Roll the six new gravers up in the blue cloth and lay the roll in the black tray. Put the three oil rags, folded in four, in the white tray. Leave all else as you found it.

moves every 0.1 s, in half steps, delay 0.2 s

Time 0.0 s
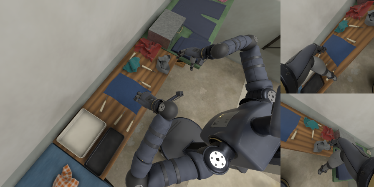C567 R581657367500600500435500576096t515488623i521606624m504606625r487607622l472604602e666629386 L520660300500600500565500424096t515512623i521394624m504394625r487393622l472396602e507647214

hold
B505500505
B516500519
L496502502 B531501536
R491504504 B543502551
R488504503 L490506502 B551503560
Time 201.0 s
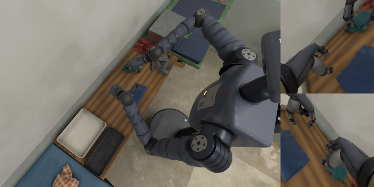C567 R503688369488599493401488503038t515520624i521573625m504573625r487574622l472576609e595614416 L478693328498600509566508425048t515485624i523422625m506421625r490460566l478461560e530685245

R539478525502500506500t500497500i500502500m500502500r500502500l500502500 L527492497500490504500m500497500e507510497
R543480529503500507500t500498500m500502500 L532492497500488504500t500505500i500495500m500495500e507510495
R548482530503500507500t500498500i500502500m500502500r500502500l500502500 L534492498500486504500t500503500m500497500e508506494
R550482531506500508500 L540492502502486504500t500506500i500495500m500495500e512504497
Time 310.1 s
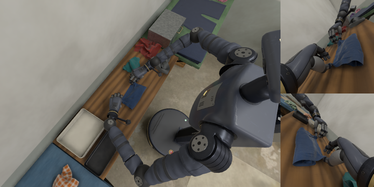C567 R500708355454583468432444453018t515530624i524563626m506563625r490541566l479539559e600642411 L479708321507583556490556418018t515469624i521437625m504437625r487436621l472435609e516669213

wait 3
R505500507t500499500i500501500m500501500 L497500493t500501500l500499500
R511500515i500502500 L494500485t500502500i500499500m500499500r500499500l500498500
R516500522m500501500 L489500481498500501500
R518500523t500499500m500501500 L489500479i500499500r500499500
R518498523 L491500478m500499500r500499500
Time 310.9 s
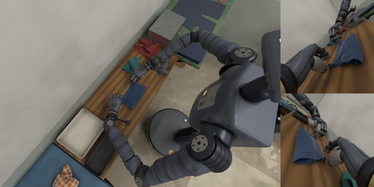C567 R502708357454583469432444452019t515530624i524564626m506564625r490541566l479539559e602641412 L478708319507583555490556418019t515470624i521436625m504436625r487436621l472433609e516669212

R518498521501500497500t500498500i500502500m500502500 L492500477498500501500t500502500i500498500m500498500r500498500l500498500
R515498515 L493496479497498499500
R514492512502502495500t500496500i500503500m500504500 L497492482496498500500t500504500i500496500m500496500r500496500l500496500
R514480507504510489500i500503500 L502482484488492498500
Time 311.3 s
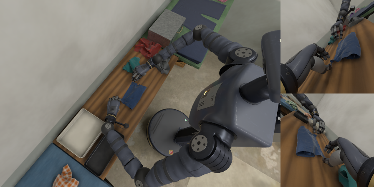C567 R506707362455584469431445452023t514528624i524566626m506566625r490541566l479539559e605638414 L475707314507584554490554417023t515472624i521434625m504434625r487434621l472431609e516667209

R514470503504516485500t501496500i500503500m500503500 L504470483483484496500t500504500i500495500m500495500r500495500l501496500
R514464498503518481500t501496500i500504500m500504500 L509464485483480496500t500504500l501497500e477444457
R513466494503520481500 L512466488482480494500t500504500i500496500m500496500r500496500l500496500e475440463
R511474491503522481500t500496500i500504500m500505500 L514472492482480493500t500504500i500496500m500497500r500497500l500496500e480448474
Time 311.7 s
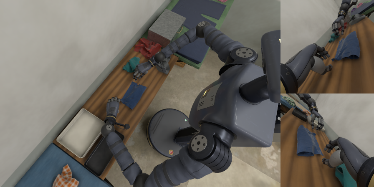C567 R509702363461589476421455459031t515524624i524570626m506570625r490541566l479539559e609633417 L476702310503589545500545411032t515477624i521429625m504429625r487429621l473427609e513659201

R508482488501522482500i500503500m500503500 L516480497483480492500t500504500i500496500m500496500r500496500l500496500e485460485
R505486481497520482500t500495500i500505500m500505500 L521486504487478490500t501504500i500496500m500496500r500496500l500496500
R502488475497520482500i500503500m500503500 L525486507486478488500t501504500i500496500m500496500r500496500l500496500
R501488471497522484500t500495500i500505500m500505500 L525488509486478488500t500505500i500496500m500496500r500496500l500496500
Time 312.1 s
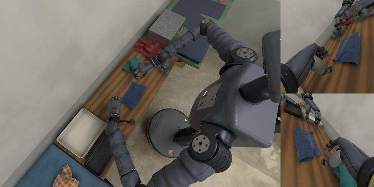C567 R512697361471594481410467473040t515520624i524574626m506575625r490541566l479539559e611633417 L480698309503594534517533407042t515481624i521425625m504425625r487424621l473422610e510650197

R500488470496524485500i500503500m500503500 L526490511488476488500i500497500m500496500r500496500l500496500
R499490468494522485500t500495500i500505500m500505500 L527490512490476487500t500505500i500496500m500496500r500496500l500496500
R499492468494522485500i500503500m500502500 L527492512490478487500m500497500r500497500l500497500
R498494470493522488500t500494500i500505500m500505500e468512487 L525494513491478489500t500505500i500495500m500496500r500495500l500496500
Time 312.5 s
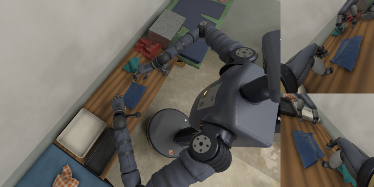C567 R512695355479596483404477488049t515515624i524579626m506579625r490541566l479539559e607637415 L485695310506596527534523409050t515486624i521421625m504420625r487420621l472418610e509651198

R497498473493520490500t500497500i500503500m500503500 L523496512493478488500r500497500
R498502475493520490500t500494500i500506500m500506500 L522500510495480489500t500505500i500495500m500495500r500495500l501499500
R500504474492520491500t500497500i500503500m500503500 L522504510498480490500t500503500i500497500m500497500r500497500l500498500
R499508477491520493500t500494500i500505500m500505500 L522508510498480490500t500505500i500495500m500495500r500495500l500495499
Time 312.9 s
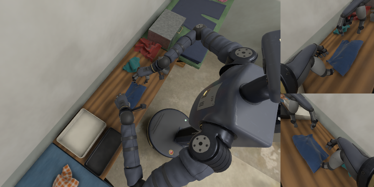C567 R512694349485597480401486505059t515510624i524584626m506584625r490541566l479539559e601640412 L490694313511597522550514415060t515491624i521416625m504416625r487415621l472413610e510656202

R499512477491518495500t500496500 L522512510497482488500t500503500i500497500m500497500r500497500l500497499
R499514477494518496500t500494500i500506500m500506500 L519516509498482490500t500506500i500495500m500494500r500495500l500495498
R500516480494516496500m500504500 L517516508499484492500t500503500i500498500m500497500r500498500l500497499
R500514485494512496500t500495500i500505500m500505500 L514514507499488494500t500506500i500495500m500494500r500495500l500493498
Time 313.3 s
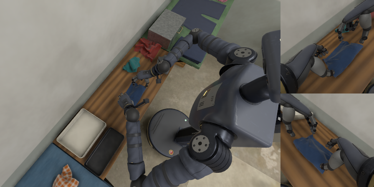C567 R512696343487596476402492521070t515504624i524589626m507589625r490541566l479539559e597646408 L495697315515596523563508423069t515495624i521411625m504411625r487410622l473411609e513662206

R500510489497510497500 L511510504500490496500m500496500r500496500l499495498
R498504494 L506504504
hold
R500500500 L500500500
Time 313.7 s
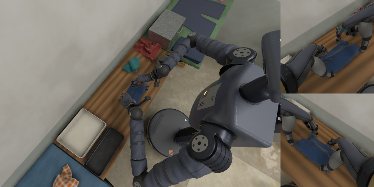C567 R512699340487596474405495530081t515499624i524595626m507595626r490541566l479539559e596649406 L498699317518595524571505429081t515502624i521406625m504405625r487405622l473406607e515665207

hold
Rt500501500i500501500 L500502500t500499500l500498499
R502506499i500500499 L500508500
R500514500i500502500 L502514499m500501500
R500522500i500499500 L502520499
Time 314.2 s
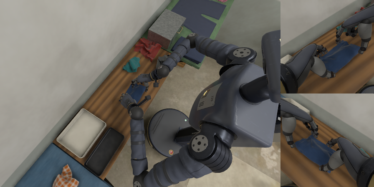C567 R512700340487596474405495529081t515499624i524595626m507595625r490541566l479539559e596650406 L498700317517595524571505429082t515501624i521405625m504405625r487405622l473406607e515665208

R500526500t500501500 L500524500i500501500r500501500l500498499
R502528499m500499500e503508497 L500528500
R502528499i500499500 L503530501t500499500m500501500
R500526500 L503528501l499498499
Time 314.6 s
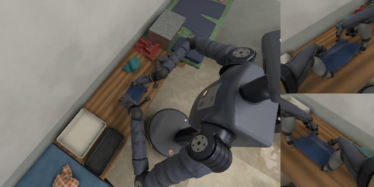C567 R512705340487596474405495529080t515500624i524594626m507595625r490541566l479539559e597652405 L498705317517595524570505429081t515501624i521406625m504405625r487405622l473407608e517667207

R502524499i500501500 L502524499m500501500r500501500e502502499
R500520500i500499500m500499500 L502518499t500499500
R500514500 L500512500
R500506500 L500508500
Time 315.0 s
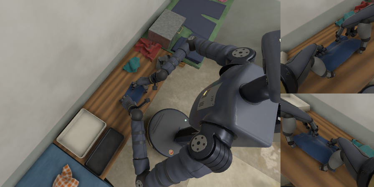C567 R512711340487596474405495529079t515500624i524594626m507594625r490541566l479539559e597654404 L498711317517595524570505429079t515500624i521406625m504406625r487406622l473408608e518668207

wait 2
R500502500t500502500m500499500 Lt500496500i500503500m500501500r500506500l499502501
Rt500507501i500498500m500497500r500500499l500500499 Lt500490501i500506501m500502500
Rt501513501i499495501m500494500r500500497l500500497 Lt501484501i499508501m500504500r500506500
Rt501517500i499493500m500493499 Li500507500m500505500r500504500l500502500
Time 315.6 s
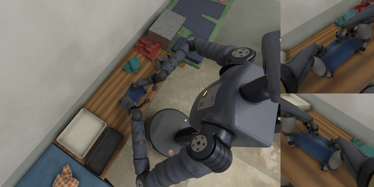C567 R512711340487596474405495529078t515500624i524593626m507593625r490541566l479539559e597655403 L498711317517595524570505429076t515499624i521408625m504407625r487408621l473410609e518668207

Ri500494500m500494499r500500497l501500497 Lt500493500i500503500m500503500r500504500
Rt499493499i501502499m500503500r500500502l500500502 Lt499504499i500499499m500502500r500505500l500504500
Rt499498500i501502500m500499501r500500503l500500503 Li500498500l500502500
Rt499490500m500502501r500500502l500500502 Lt499505500r500501500l500499500
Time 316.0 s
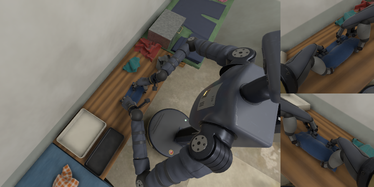C567 R512711340487596474405495529057t516514625i523586626m506586625r490541562l479539556e597655403 L499711317517595524570505429059t516487625i521415626m504411625r487413621l472413609e518668207

Rt499493500i500499500r500500502l500500501 Lt499504500i500499500r500498500l500496500
Rt498492500m500501500l500500501 Li500499500r500497500l501498500
Rt499498500i500502500r500500501 Lt500498500i500501500r500503500l500504500
Rt499506500i500499500m500497499r500500499l501500500 Lt500493500i500503500m500502500
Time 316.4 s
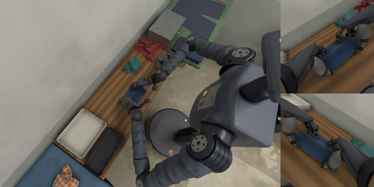C567 R512711340487596474405495530067t516506625i524588626m507588626r490540566l479539559e597655403 L498711317517595524570505429064t516492624i521413625m504412625r488414621l472411609e518668207

Rt500513499i499496500m500494499r500500497l501500497 Lt500488499i500506500m500503500
Rt500517499i499493500m500493499 Lt500487499i500506500m500504500r500503500l500501500
Rt500515499i499493500m500493500r500500497 Lt500492499i500505500m500504500r500505500l500503500
Rt500509499i500494500m500494500r500500497l500500498 Lt500497500i500504500m500504500r500507500l500505500
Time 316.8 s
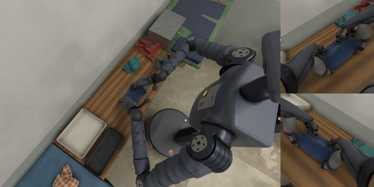C567 R512711340487596474405495529058t516512624i523586626m507584625r490540564l479539558e597655403 L498711317517595524570505429053t516484624i521416625m504414625r488416621l472416609e518668207

Rt500506499r500500498 Lt500499500r500505500
Rt499501500i500497500m500496500r500500501l500500501 Lt500503501i500502500r500501500l500499500
Rt499496500i500499500m500499500r500501503l500500503 Lt500506501i500500499m500499500r500497500l500496500
Rt499495501i500500499m499500500r500500504l500500504 Lt500507500i500499500m500499500l500495500
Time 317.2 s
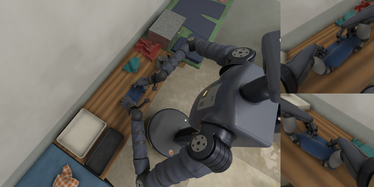C567 R512711340487596474405495530051t516517624i524582626m507583625r490540561l479539555e597655403 L498711317517595524570506429048t515481624i521418626m504418625r488420621l472420609e518668207

Rt499495500r500500502l500500502 Lt500507500r499496501
Rt499495500r500500502l500500501 Lt500506500
Rt499502500i500499501m500499500 Lt500497500i500502500m500501500r499504501l501506500
Rt500508499i500497500m501496499r500500499l500500499 Lt500489499i500505500m500502500
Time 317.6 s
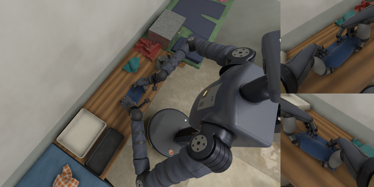C567 R512711340487596474405495530054t516513625i524582625m506582626r490540565l479539559e597655403 L498711317517595524570505429056t515488624i521417625m504417625r488418621l472415609e518668207

Rt500514499i500494500m500494499r500500497l501500497 Lt501483498i500507499m500504499
Rt501515498i500493500m500493499 Lt500488499r500505500
Rt500515498i499493500r500500497l501501497 Lt501488498i500507499m500504499r500506500l500502500
Rt500514498i499492500m500492499r499500497l500500498 Lm500503500l500503500
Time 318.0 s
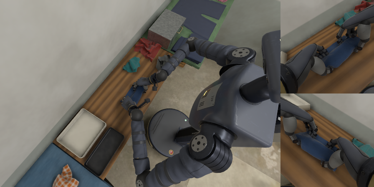C567 R512711340487596474405495530050t516516624i524581625m506581625r491541564l479539557e597655403 L498711317517595525570506429044t515480624i521420625m504420625r487420622l473421609e518668207

Ri499492499l500500498 Lt502490498i499508499m500504500r500506500l500504500
Rm500491498r500500497l500500498 Lm500504500
Rt501514498l500501498 Lt502491499i499508500r500505499l500502500
Rt501509498i500493499m500493499r500501497l500501498 Lt501493499i500507500m500503500r500505499l500503500
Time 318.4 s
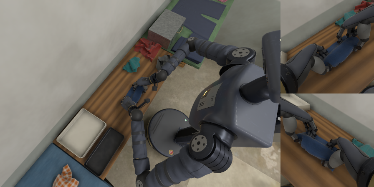C567 R512711340487596474405495530043t515521624i524579625m506580625r490540561l479540555e597655403 L498711317517595525570506429033t515472623i521424625m504424624r488425622l473425609e518668207

Rt500508498i500493499m500493499l500501498 Li500506500m500503500r500505500l500504500
Rt500504500m500495500r500501498 Lt500495499i500506499m500504500r500505500l500504500
Rt499499501i500498500m500499500r500501498l500501499 Lt500495499i500506499m500504500l500503500
Rt499498501 Lt500495499i500506499r500504500l500503500
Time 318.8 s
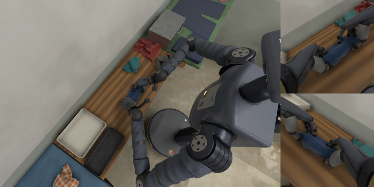C567 R512711340487596474405495529023t516532622i524571624m506570624r490541557l478541552e597655403 L498711317517595525570506429021t516465622i521430625m504429624r488430622l473429609e518668207

Ri500498500m500499500r499501500 Lt500495499i500506499m500503500r500503500l500503500
Rl501500501 Lt500495499i500506499r500503500
Rt500501500r500500501 Lm500502500l500502500
Lt500494499i499507499m500502500r500502500l500502500
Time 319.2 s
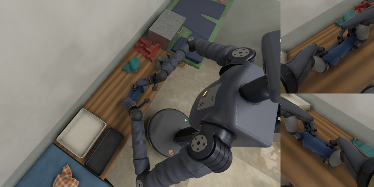C567 R512711340487596474405495529025t515530623i524571625m506570624r490542557l478542551e597655403 L498711317517595525570506429017t516464622i521432625m504432624r488433622l473432609e518668207

Ri500498500m500499500 Lt500494498m500503500r500502500
hold
Rt500502500 Lr500502500l500502500
Ri499497500m500499500 Lt500494498i500508498m500502499
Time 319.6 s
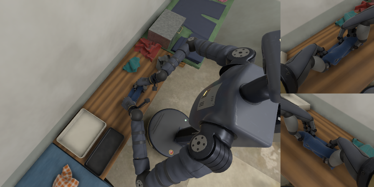C567 R512711340487596474405495529025t515530623i524570625m506569624r490542557l479542552e597655403 L498711317517595525570506429015t516463622i521432625m504434625r488436621l473434609e518668207

hold
Rm500498500
Rt500503499 Li500507499
Ri500497499m500498500 Lt500495499i500506499m500501500
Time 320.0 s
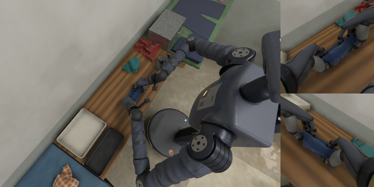C567 R512711340487596474405495529024t515530624i523570625m506569624r490542557l479542552e597655403 L498711317517595525571506429014t516463622i521433625m504435624r488438621l472436609e518668207

Lt499499500i500504499m500500501
Lt499501500i500504499
Lt499499500i500505499r500501500
Lt499497499i500506499m500501499
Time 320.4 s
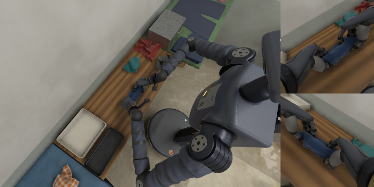C567 R512711340487596474405495529023t516531623i524569625m506568625r490542557l479542552e597655403 L498711317517595525571506429014t517463623i521432625m504435625r488438621l472436609e518668207

Ri500498500 Lt499495499
Li499506499
hold
Lt500494498i499507499m500501500l500501500
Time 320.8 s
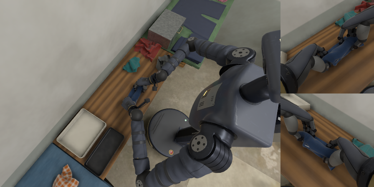C567 R512711340487596474405495529022t516531623i524568625m506567625r490542557l479542552e597655403 L498711317517595525571506429014t517463623i521433625m504435624r488438621l472436609e518668207

Lt500493498i500508499m500502500
Li500508498
Lt500495499r500501500
Lt499497499i500506499m500501500l500501500
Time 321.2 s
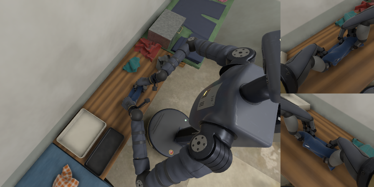C567 R512711340487596474405495530022t516531623i524568625m506567625r490542558l479542552e597655403 L498711317517595525571506429013t517462623i521433626m504436624r488439621l472437609e518668207

Lt499496499i500506499
hold
Lt499497499
Lt499494498i499507498m500502499
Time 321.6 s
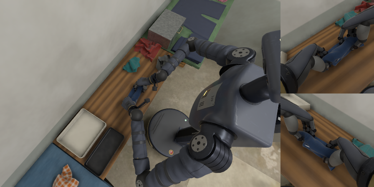C567 R512711340487596474405495530022t516531623i524568625m506567625r490542557l479542552e597655403 L498711317517595525571506429013t517463623i521433625m504436625r488439621l472438609e518668207

Lt500492497i499509498r500501500
Lt500491497m500503499
L501506497t500492497
R500500500 L501504497t499497499i500506499m500501500
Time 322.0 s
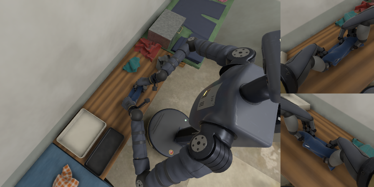C567 R512711340487596474405495530022t516531623i524568625m506567625r490542558l479542552e597655403 L498711317517595525571506429013t517462623i521433625m504436624r488440621l472438609e518668207

R500498500 Lt499498500
L501502497t499497499
R498498501 Lt499495499i500507499
R498496501 L502500499t499493498i500508498m500502500l500501500
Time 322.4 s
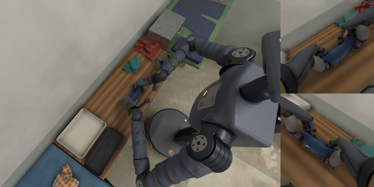C567 R512711340487596474405495529022t516531623i524568625m506567625r490542558l479542552e597655403 L498711317517595525571506429013t517463623i521434626m504436625r488440621l472438609e518668207

R500494500 L500496500t499492498
R500492500m500499500 L500494500t500491497i499509497m500503499r500501500
R500488500 L500490500i499507498l500501500
R500486500t500502500 L500486500t499498499i499504499m500501499
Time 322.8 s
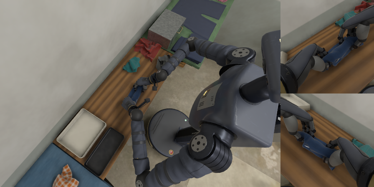C567 R512710340487596474405495529021t515531623i524567625m506567624r490542558l479542552e597654404 L498710317517595524571505429009t517461623i521437625m504437625r488440621l472439609e518668207

R500486500i500498500 L501486502t499501500i500501500
R500486500t500502500m500499500 L501484502m500500501
R499486498 L500484500
R499486498t500503500i500498500m500499500 L500486500
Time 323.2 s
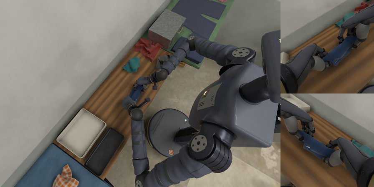C567 R512707340487596474405495530019t515532623i524567625m506566624r490542558l479542552e597653404 L499707317517595524571505429005t516459622i521440624m504438624r488441621l472439609e517667207

R501486497m500499500 L501486502r500501500
R502488499t500504499i499497499m500498499 L500488500l500501500
R500490500t501506498i499496499m500497499e497490503 L500492500
Rt501507498i499496499m500497499r500501499l500500499e497490503 L500494500
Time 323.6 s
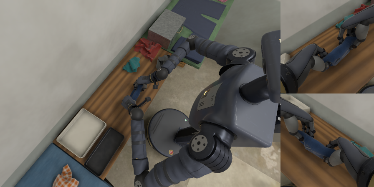C567 R512704339487596474405495529018t515533624i524566625m506565624r490542558l479542552e597652405 L499704317517595524570505429006t516460622i521440624m504438625r488442621l472440609e516666207

R500498500t501507498i500496499m500497499
Rt501507498i500496499
Rt501508498i500495499m500497500
Rr499500499
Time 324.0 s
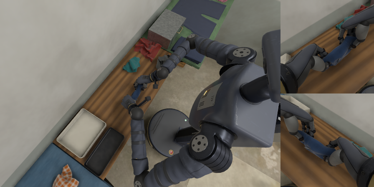C567 R512703340487596474405495530011t515537622i523563624m506562623r490543557l478542551e596651405 L499703317517595524570505429006t516460622i521440624m504438625r488442621l472440609e516666207

Rt501506498m500497500
Rt501506498i499496499m500497499
Ri499496499
hold
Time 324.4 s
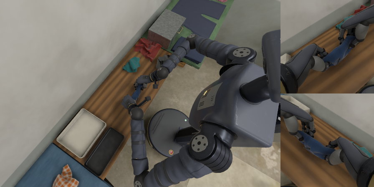C567 R512703340487596474405495529003t516542621i523561624m506559623r489543556l478542551e596651405 L499703317517595524570505429006t516460622i521440624m504438625r488442621l472440609e516666207

hold
Ri500496499
hold
hold
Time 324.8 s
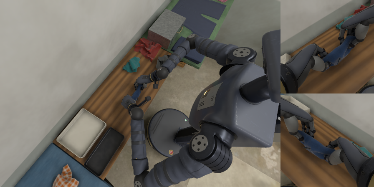C567 R512703340487596474405495529003t516542621i523560624m506559623r489543556l478542551e596651405 L499703317517595524570505429006t516460622i521440624m504438625r488442621l472440609e516666207

Rt501505498m500498499
hold
hold
Rm500498500
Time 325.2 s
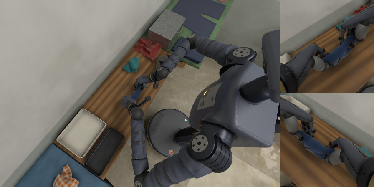C567 R512703340487596474405495530002t516542621i524560624m506558623r489543556l478542551e596651405 L499703317517595524570505429006t516460622i521440624m504438625r488442621l472440609e516666207

hold
hold
Ri499496499m500498499
Rt500505499
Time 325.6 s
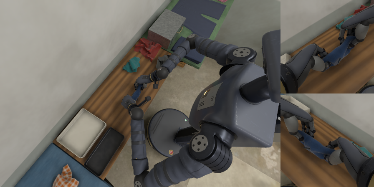C567 R512703340487596474405495530002t516542621i524560624m506558624r489543556l478542551e596651405 L499703317517595524570505429006t516460622i521440624m504438625r488442621l472440609e516666207

hold
hold
Rt501506498i499495499m500497499
hold
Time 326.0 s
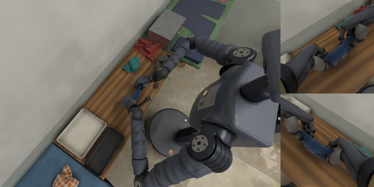C567 R512703340487596474405495529002t515542622i523560624m506558623r489543556l478542551e596651405 L499703317517595524570505429006t516460622i521440624m504438625r488442621l472440609e516666207

Rt501506498
Rt501507498
hold
Ri500495499
